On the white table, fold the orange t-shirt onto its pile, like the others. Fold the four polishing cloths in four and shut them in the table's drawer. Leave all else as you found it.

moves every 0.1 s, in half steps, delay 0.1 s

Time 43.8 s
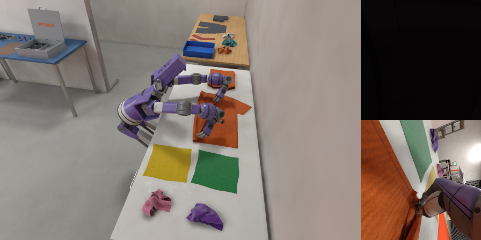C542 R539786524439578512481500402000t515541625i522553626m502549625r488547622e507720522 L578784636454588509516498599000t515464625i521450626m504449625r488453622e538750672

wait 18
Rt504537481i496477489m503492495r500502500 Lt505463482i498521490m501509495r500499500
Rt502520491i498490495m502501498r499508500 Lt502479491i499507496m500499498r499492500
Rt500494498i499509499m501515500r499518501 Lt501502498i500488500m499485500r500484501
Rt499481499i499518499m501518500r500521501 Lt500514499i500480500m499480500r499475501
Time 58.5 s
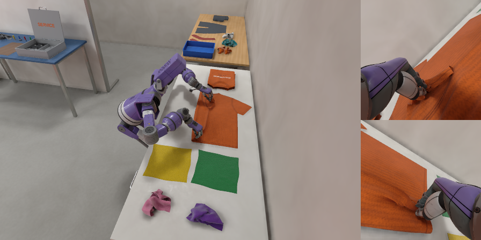C542 R534784526508600499592492461000t514538625i522549625m505551625r487547622e454742482 L568780637540592492418539542000t515460624i522449626m504452626r488453622e500748722

R487478499501498502500 L483456506502500506500
R485478499501498504500 L481454507500500506500
R485480499m500489494 L481454507501500508500
R485482501500500504500 L479456508502500510500
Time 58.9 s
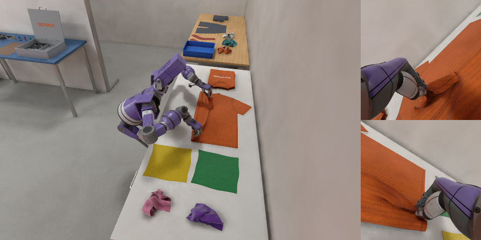C542 R530779526506600500592494462000t514538625i522549625m505551625r487547622e451741482 L564771639535593493416535542000t515460624i522449626m504452626r488453622e499745723

R485484501500500506500 L479458506503500514500
R485486499500500506500t506538480m503490495 L477458508504498516500
R483486500502500506500 L475458507504500516500
R483484500502500506500 L471460508504500516500
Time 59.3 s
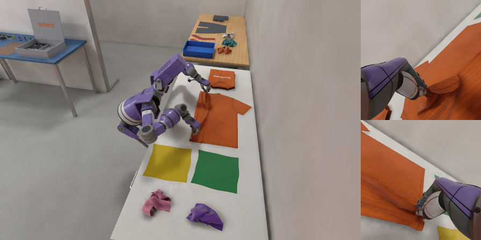C542 R527776526502600500592498462000t514539625i522550625m504550625r487547622e450740482 L559762641526596495413526542000t515460624i522449626m504452626r488453622e500742722

R483484500500500506500m500489494 L469462509504500516500
R483488500500500506500 L469462509504500516500e500478496
R481488501501500508500e494492500 L469462509504500516500
R479488501 L467462510504500516500
